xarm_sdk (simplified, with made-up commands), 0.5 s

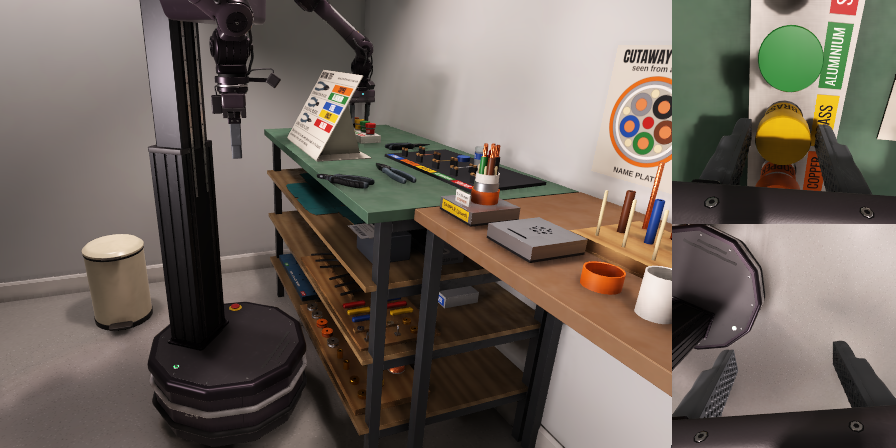R 229 -283 982, 0 0 -100, 50 -87 0, 75. L 256 699 920, 0 0 -100, -81 -59 0, 50. Base. Camera 730 -1181 1187, -27 90 -35, 96 29 2
right.set_servo_cartesian([229.0, -283.3, 982.1, 179.9, -0.2, 29.9])
right.set_gripper_position(578)
left.set_servo_cartesian([255.9, 698.5, 919.8, -180.0, 0.0, -53.9])
left.set_gripper_position(383)
base.move(0.0, 0.0, 0.0)

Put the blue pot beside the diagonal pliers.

right.set_servo_cartesian([228.9, -283.5, 982.0, 179.9, -0.2, 29.9])
left.set_servo_cartesian([256.7, 699.2, 943.0, -179.9, 0.1, -53.9])
